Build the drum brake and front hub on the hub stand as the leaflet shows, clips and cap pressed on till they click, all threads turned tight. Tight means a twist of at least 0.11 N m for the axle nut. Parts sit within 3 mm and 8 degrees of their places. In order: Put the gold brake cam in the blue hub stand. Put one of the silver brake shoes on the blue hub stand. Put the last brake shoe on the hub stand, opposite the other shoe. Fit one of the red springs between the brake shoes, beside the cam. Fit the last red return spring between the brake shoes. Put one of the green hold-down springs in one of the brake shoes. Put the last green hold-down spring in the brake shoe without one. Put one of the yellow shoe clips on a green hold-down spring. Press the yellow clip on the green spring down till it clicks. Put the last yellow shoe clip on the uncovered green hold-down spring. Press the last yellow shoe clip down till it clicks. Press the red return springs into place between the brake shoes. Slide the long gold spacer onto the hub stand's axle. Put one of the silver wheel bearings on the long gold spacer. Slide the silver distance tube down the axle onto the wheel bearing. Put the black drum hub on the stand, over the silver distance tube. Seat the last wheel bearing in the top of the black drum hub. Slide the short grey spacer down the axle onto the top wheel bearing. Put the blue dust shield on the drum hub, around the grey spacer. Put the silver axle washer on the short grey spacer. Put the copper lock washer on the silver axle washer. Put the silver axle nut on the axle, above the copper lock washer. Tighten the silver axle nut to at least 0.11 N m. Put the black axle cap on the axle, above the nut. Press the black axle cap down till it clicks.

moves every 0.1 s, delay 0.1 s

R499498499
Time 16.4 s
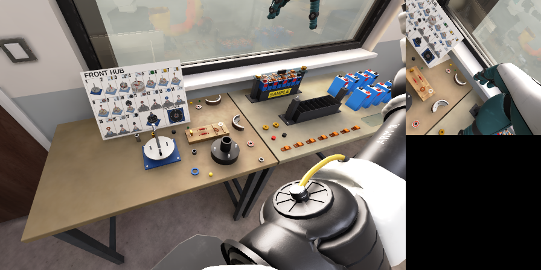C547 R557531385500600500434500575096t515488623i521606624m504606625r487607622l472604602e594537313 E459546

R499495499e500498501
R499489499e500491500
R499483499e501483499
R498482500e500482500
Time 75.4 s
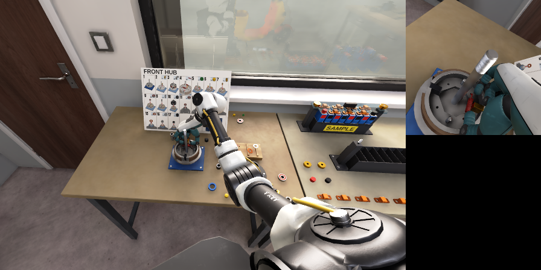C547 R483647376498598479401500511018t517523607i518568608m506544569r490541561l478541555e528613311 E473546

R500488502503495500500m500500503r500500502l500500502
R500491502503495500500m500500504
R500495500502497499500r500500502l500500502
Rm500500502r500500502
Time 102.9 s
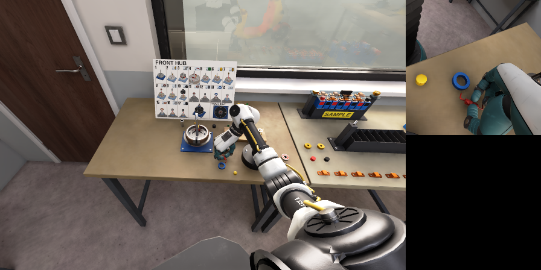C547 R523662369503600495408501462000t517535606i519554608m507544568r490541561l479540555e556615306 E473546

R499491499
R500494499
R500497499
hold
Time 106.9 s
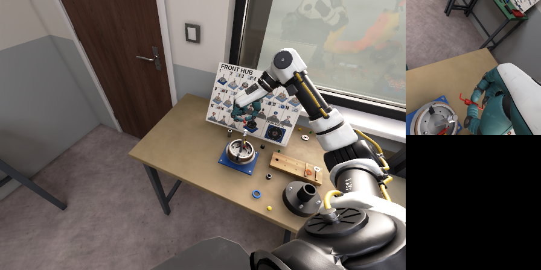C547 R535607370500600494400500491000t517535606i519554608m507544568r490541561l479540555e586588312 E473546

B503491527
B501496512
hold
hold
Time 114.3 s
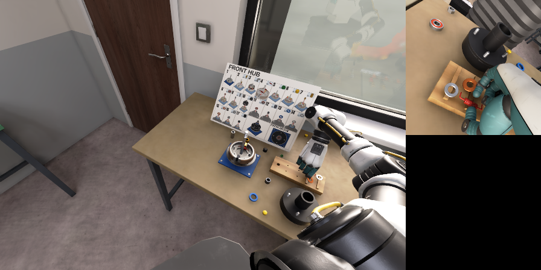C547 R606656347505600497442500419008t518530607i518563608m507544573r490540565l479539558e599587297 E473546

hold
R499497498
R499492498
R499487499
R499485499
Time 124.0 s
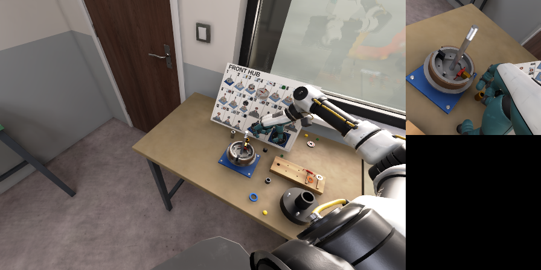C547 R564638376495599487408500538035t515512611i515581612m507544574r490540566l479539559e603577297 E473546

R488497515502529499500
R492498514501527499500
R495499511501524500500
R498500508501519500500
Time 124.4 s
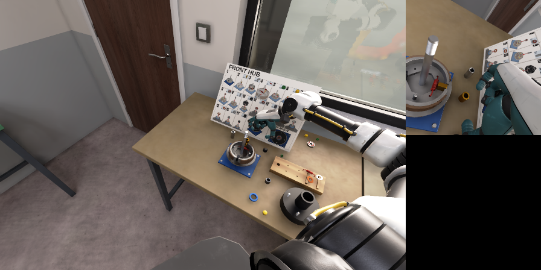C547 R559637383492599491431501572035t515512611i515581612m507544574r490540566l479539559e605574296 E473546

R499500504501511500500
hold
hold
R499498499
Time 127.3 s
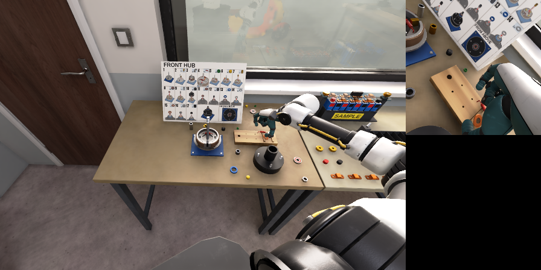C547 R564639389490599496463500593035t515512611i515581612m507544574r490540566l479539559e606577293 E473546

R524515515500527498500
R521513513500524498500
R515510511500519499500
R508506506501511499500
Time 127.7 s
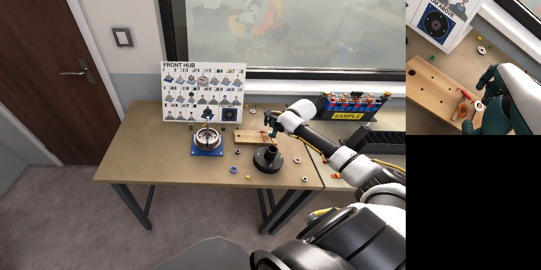C547 R574645396490600500500500600035t515512611i515581612m507544574r490540566l479539559e599592292 E473546

hold
R500498499500501499500
hold
hold
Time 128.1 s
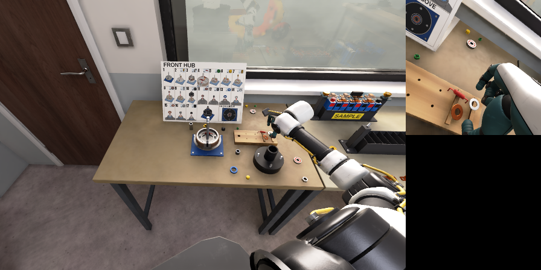C547 R577647397491600501510500599035t515512611i515581612m507544574r490540566l479539559e596596293 E473546

R495503497
R491508495
R489511494
R489510494
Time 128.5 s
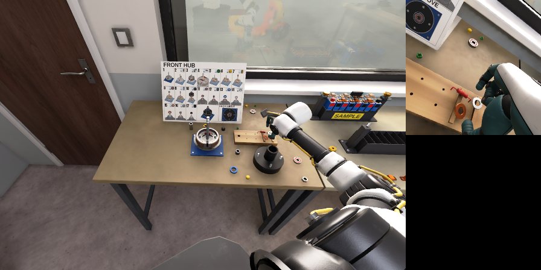C547 R575649396491600501511500599035t515512611i515581612m507544574r490540566l479539559e595598292 E473546

R491508496
R495506497
R498504499
R499503499
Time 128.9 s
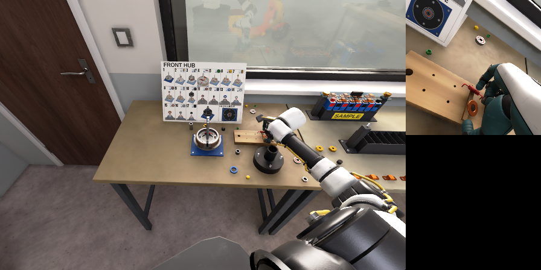C547 R572653395491600501510500599035t515512611i515581612m507544574r490540566l479539559e592603291 E473546

R499501498
Ri500501501
R499500497i500501501
R499501497
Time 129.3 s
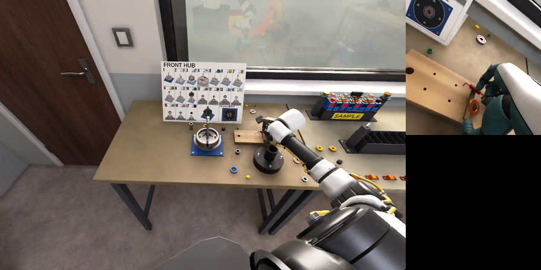C547 R572654395491600501510500599035t515512611i515581611m507544574r490540566l479539559e592603291 E473546

R500501496t501500500i500501501
R500501496
hold
R499499499
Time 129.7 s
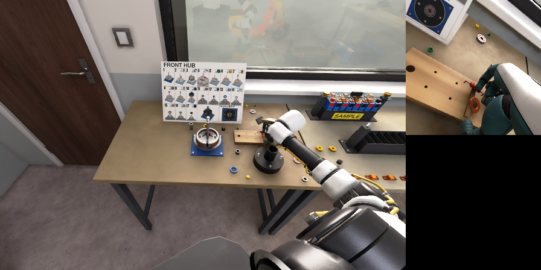C547 R572654394491600501511500599035t515512611i515581612m507544574r490540566l479539559e593603290 E473546

R499496500
R499492500
R499487500
R499486500
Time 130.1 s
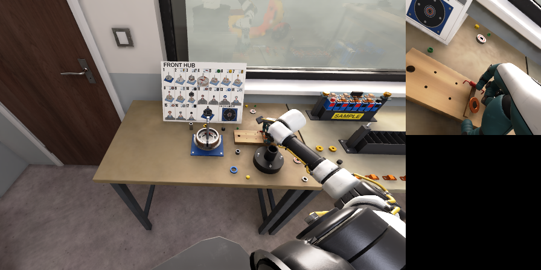C547 R572653394491600501511500599035t515512611i515582612m507544574r490540566l479539559e593602290 E473546

R499490500i500499500
hold
hold
hold
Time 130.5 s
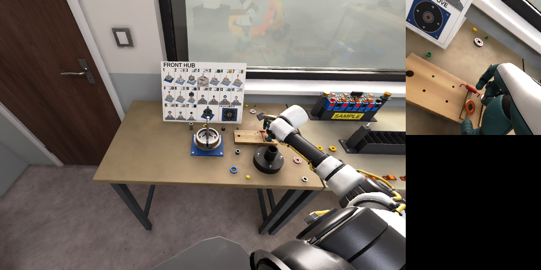C547 R572650394491600501511500599035t516513611i515581612m507544574r490540566l479539559e595599290 E473546

R499498499
R499499500
R499503502
R499507504
R499507504
R499505502
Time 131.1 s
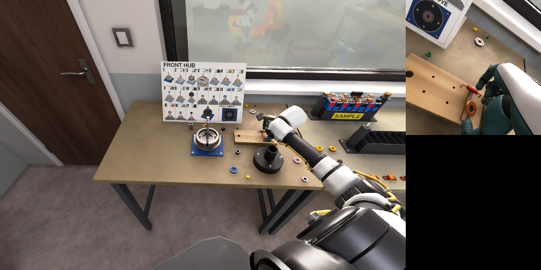C547 R572651395491600501510500599035t516513611i515581612m507544574r490540566l479539559e593602291 E473546

R500504500
R499503499
R499500498
R499500497
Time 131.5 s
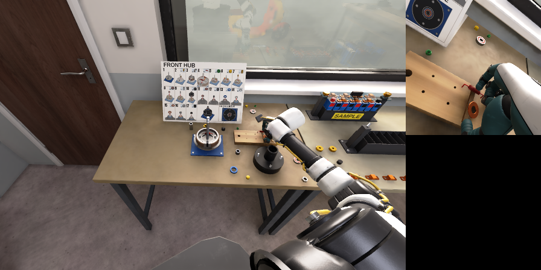C547 R572654396491600501510500599035t516513611i515581612m507544574r490540566l479539559e591604291 E473546

R500500497
R499500497
R499499496i500501500
R499499496
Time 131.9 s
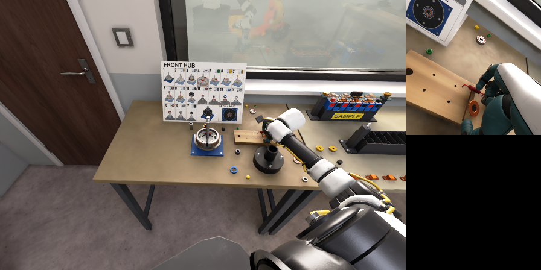C547 R572654395491600501510500599035t516513611i515581612m507544574r490540566l479539559e591603291 E473546

R500499497
R499499497
R499499498
hold
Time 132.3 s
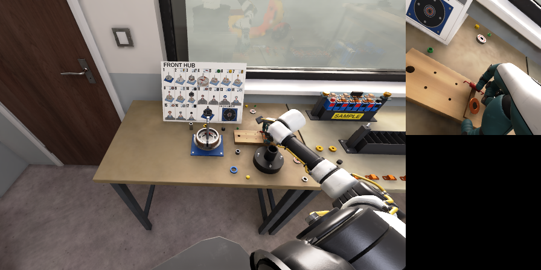C547 R572654394491600501511500599035t515512611i515582612m507544574r490540566l479539559e592603290 E473546

hold
R499499499
R499498498
R499495499
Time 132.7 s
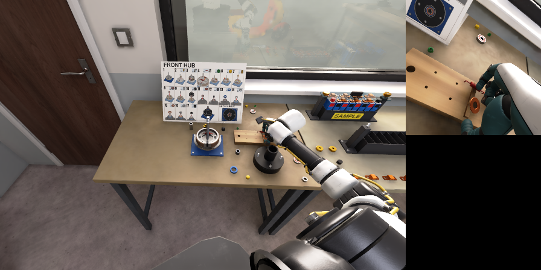C547 R572654394491600501511500599035t515512611i515581612m507544574r490540566l479539559e593603290 E473546

R499492500500502500500t501505495i501494495
R499491500500508500500t501507498i500499500
R499493500500514500500t500505499i501495499m500500499r500500499l500500499
R499496501500520501500t500501498i501497498m500500501r500500501l501500500
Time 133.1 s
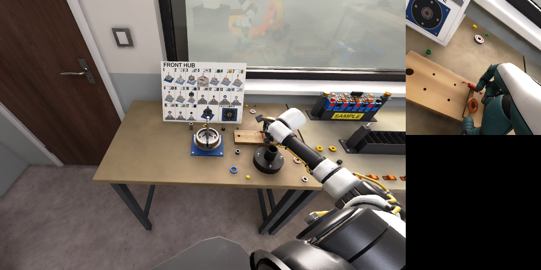C547 R572652394491600501515500599029t516517608i516578609m507544574r490540566l479539559e593602290 E473546

R499497502501525501500t500501498i501491497
R499497503501527500500i500499498r500500501l500500501
R498497503500528500500t501504499i501496499
R498497502500527501500i500498500
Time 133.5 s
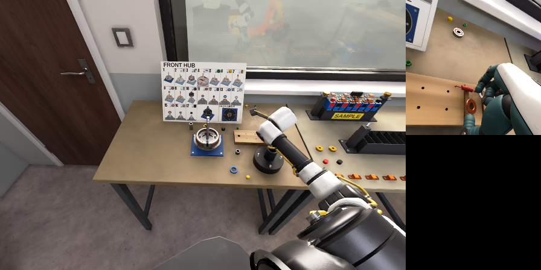C547 R572651395491599506552500586024t516519607i516573608m507544575r490540566l479539560e581611293 E473546

R498497502501527501500t500503500
R499497502501527500500t500502500
R499498502500527500500t500503499i501494498m500500498r500500499l500500499
R499498502500527500500t500501500i500499500m499500500l501500500
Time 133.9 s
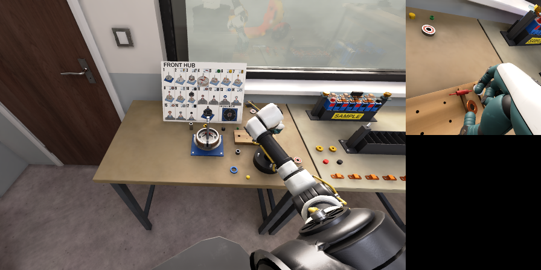C547 R572650396493599510581500559019t517523606i517570608m507544575r490540566l479539560e568616298 E473546

R498497502501527500500i500501500
R498497502501527499500m500500501
R498497502501527499500
R499497502501527500500
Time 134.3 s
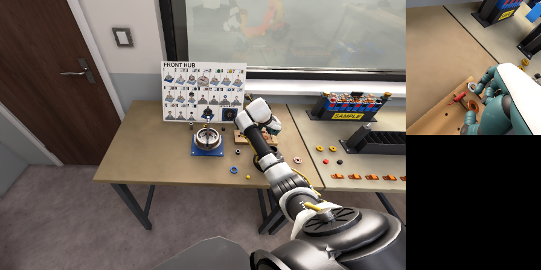C547 R572650398496599513596500528018t517524606i517570607m506544574r490540566l479539560e558615304 E473546

R499497502501526500500
R499498501501523500500
R499498501501518500500
R499498499500510499500
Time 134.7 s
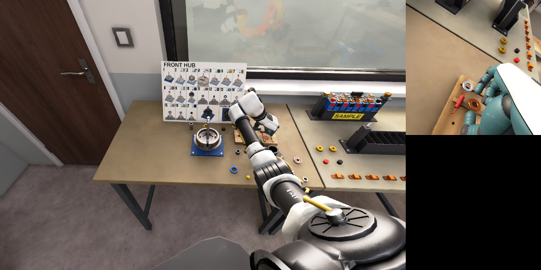C547 R572650399502599515599500487018t517524607i517570607m506544575r490540566l479539560e547609315 E473546

R499498499500504499500
R500498498
hold
R500499500
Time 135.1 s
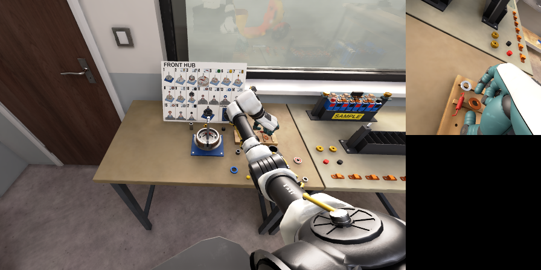C547 R572650399503599515598499481018t517524607i517570607m506544575r490540566l479539560e545608316 E473546

R502506505500501501500
R503512509500502501500
R502514507
R500511502
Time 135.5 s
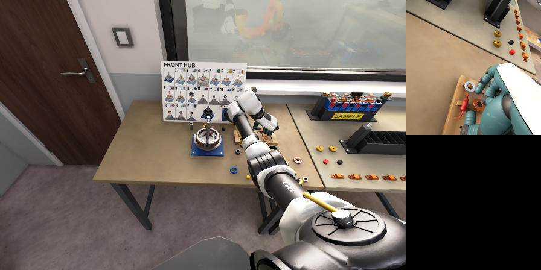C547 R573653402503599514598500480018t517524607i517570607m506544575r490540566l479539560e544606318 E473546

R500505499
hold
hold
Rt501505500i500496501
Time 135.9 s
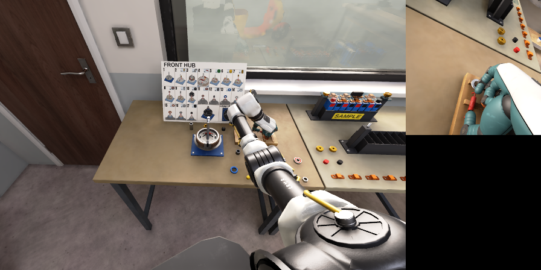C547 R573656403503599515598500479018t517524606i517570607m506544575r490540566l479539560e542604320 E473546

hold
Ri501495500
Rt500501500i501495500
Rt500497500i501495500
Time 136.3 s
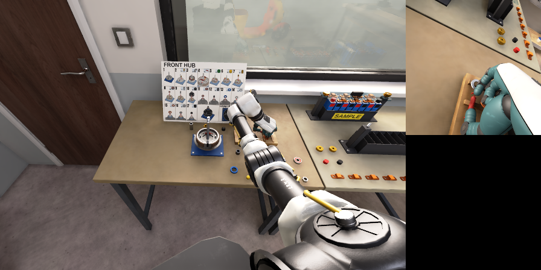C547 R573656403503599515598500479012t517528606i518565607m506544575r490540566l479539560e542604320 E473546

Rt500498500i499500500
Rt500502499i500499499m500500498r500500499l500500499
Rt500504499i500499499m500500497r500500497l500500497
Rt500504499i500498499m500500497
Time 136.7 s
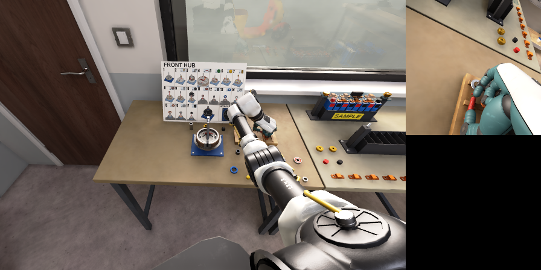C547 R573656403503599515598500479013t517526606i518564607m506544574r490540566l479539559e542604320 E473546

Ri500497499m500500497r500500497l501500497
Rm500500497r500500497l500500498
Rm500500497l500500498
hold
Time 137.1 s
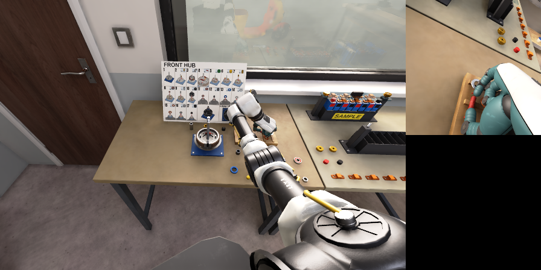C547 R573656403503599515598500480012t517528606i518565607m506544570r490540562l479539556e542604320 E473546

Rm500500497r500501498l500501498
R501496498t500501499
R501493498r499501499l500501499
R500488498m500500501l500501500
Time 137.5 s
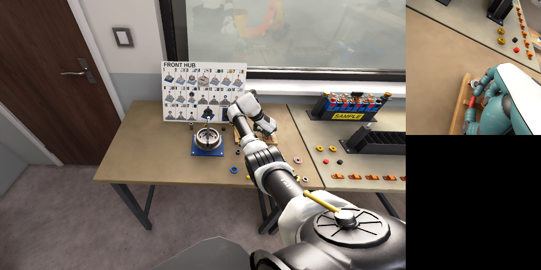C547 R573655402503599514598500479011t518528606i518565607m506544566r491541559l479540553e542604319 E473546

R499486498i500497499r500501501l500500501
hold
R499495498m500500501r500500501
Rl501500501
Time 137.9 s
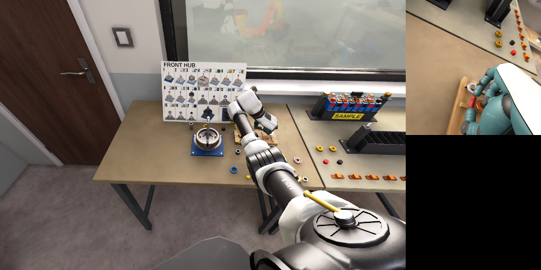C547 R573652402503599514598500479012t518528606i518565608m506544567r490542560l478540554e543605319 E473546

Rt499500499m500500501
R500498499r500500501
hold
R492496498
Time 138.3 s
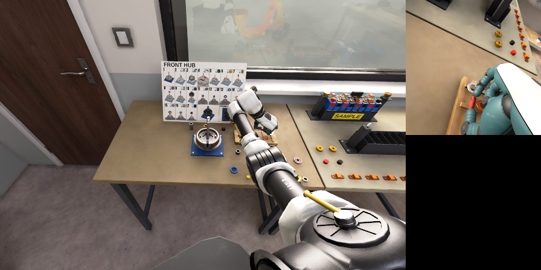C547 R573652402503599514598500479012t517527606i518564607m506544568r490541561l479540555e543605319 E473546

R479493497500498500500
R465488495500496500500
R454484491501494499500
R448482485501491499500
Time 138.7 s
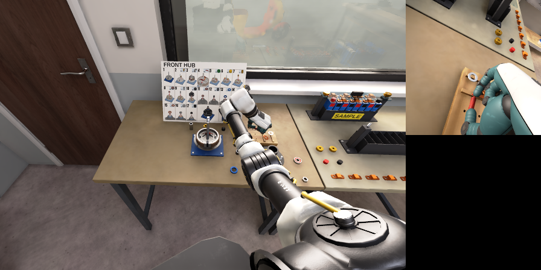C547 R563649401502599515599500483012t517527606i518564607m506544568r490541561l479540555e540606318 E473546

R447482479501489500500
R450482476501489500500t500501500
R451484473502490500500
R451487473502492500500
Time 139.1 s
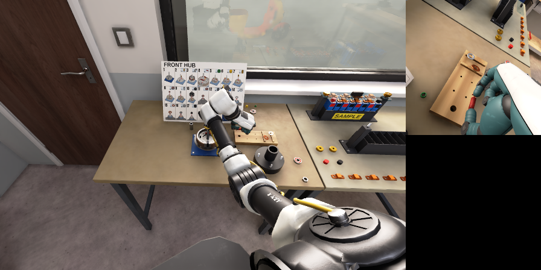C547 R539641392500598518600500500012t517527606i518564607m506544568r490541561l479540555e529616307 E473546

R450491473501495500500
R447497477501500500500
R445503483501505501500
R451506490501508500500
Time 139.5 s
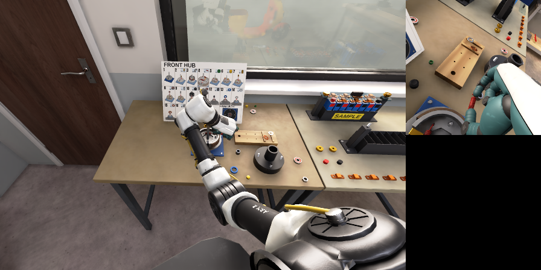C547 R520640384500598519600500502012t517527607i518564607m506544568r490541561l479540555e517619301 E473546

R461507495501509500500
R476505498501507500500
R490501499
hold
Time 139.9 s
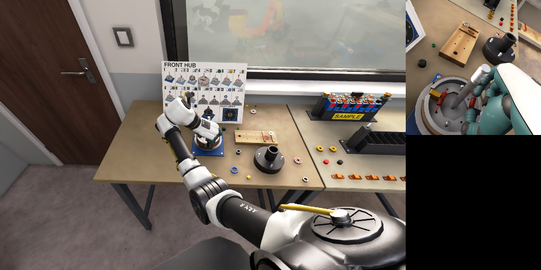C547 R506643382503598520600499491012t517527607i518564607m506544568r490541561l479540555e505614300 E473546

hold
R500498498
R499499498
R499503499
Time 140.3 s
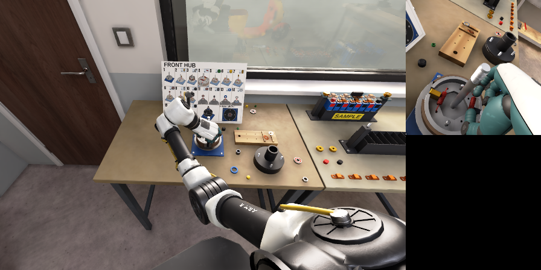C547 R506643382502598521600500491012t517527607i518564607m506544568r490541561l479540555e505614300 E473546

R499507500
R500508500
R500506500
R500503499
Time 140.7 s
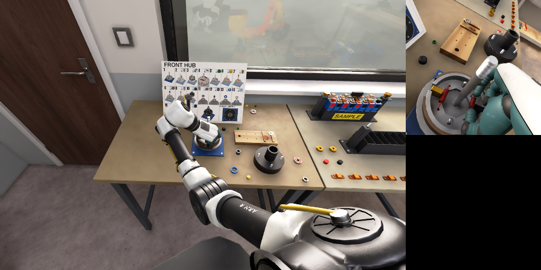C547 R506646382502598520600500491012t517527607i518564607m506544568r490541561l479540555e505614300 E473546

R499501498
R499500498
hold
hold
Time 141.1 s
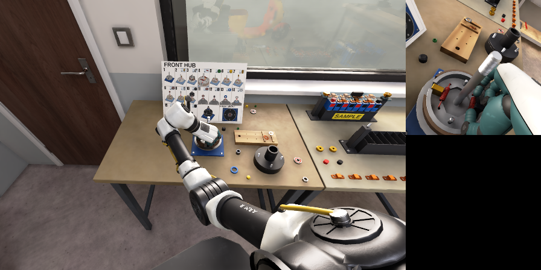C547 R506647382502598521600500492012t517527607i518564607m506544568r490541561l479540555e505615300 E473546

hold
hold
R500498499
R501498499
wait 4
R499498498
hold
R499498499
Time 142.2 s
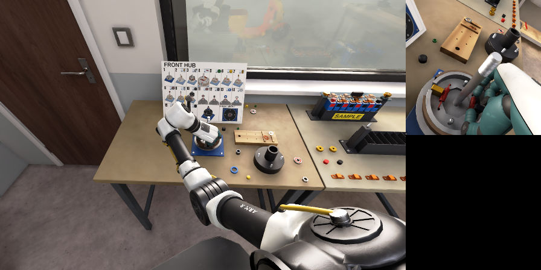C547 R506647382502598521600500492012t517527607i518564607m506544568r490541561l479540555e505615300 E473546

R499498499
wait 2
Ri500499500
Rt501500500i500499500
Rt500498500i500502500
Rt499496500i499504500
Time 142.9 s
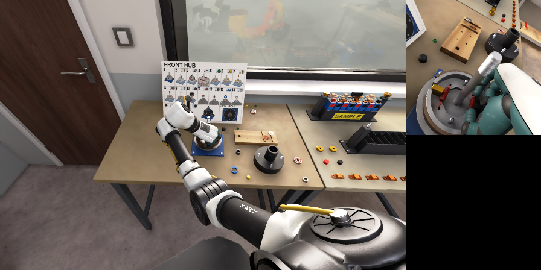C547 R506647382502598521600500492012t517527606i518564608m506544568r490541561l479540555e505615300 E473546

Rt499497500i499505500m500500501
Rt500499500m500500503r500500502l500500502
R500496499m500500504r500499503
R500492498m500500504r500499503
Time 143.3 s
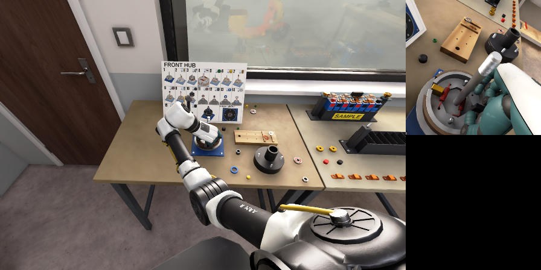C547 R506647382502598521600500492017t517524607i517569608m506544570r490541562l479540556e505615300 E473546

R500489496499499500500r500500502l500500502
R499489493498497501500r500500502
R499492493497496501500m500500501
Rl500499501
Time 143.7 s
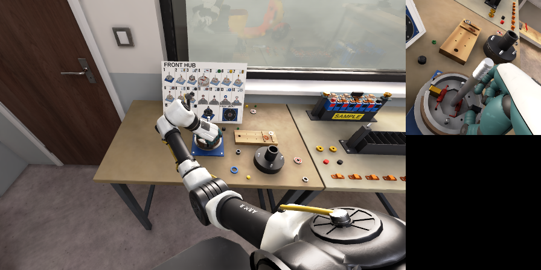C547 R506644381501598519600501494017t517524606i517569608m506544574r490540565l479540558e505615299 E473546

R500498498
hold
hold
R500498499501500499500
R500498500502500499500
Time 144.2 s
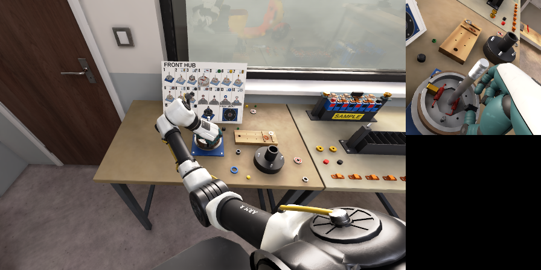C547 R506643380500598517600500495017t517524606i517569608m506544574r490540566l478539559e505615299 E473546

R499498499502500500500
R499498499
hold
hold
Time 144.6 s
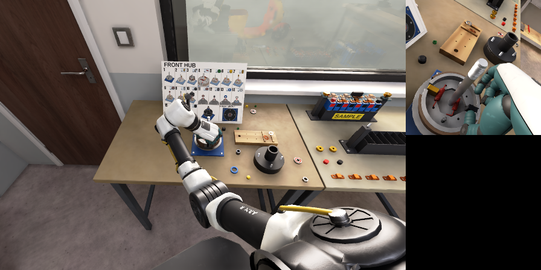C547 R506643381501598519600500495017t517524606i517569608m506544574r490540566l478539559e505615299 E473546

Rt500500501i500501502
Rt501495508i499508510
Rt502482516i498522516
Rt499470515i499529513
Rt498471508i500522506
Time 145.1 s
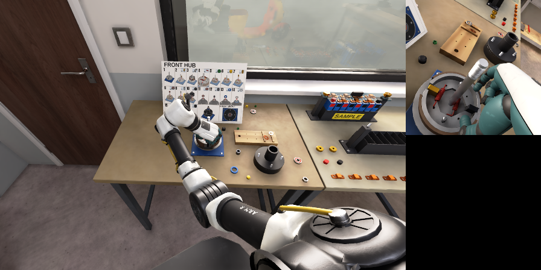C547 R506643381501598520600500495036t519513620i515584622m506544574r490540566l478539559e505615299 E473546

Rt499482501
R500501499t499491499i500506499
Rt498497499
hold
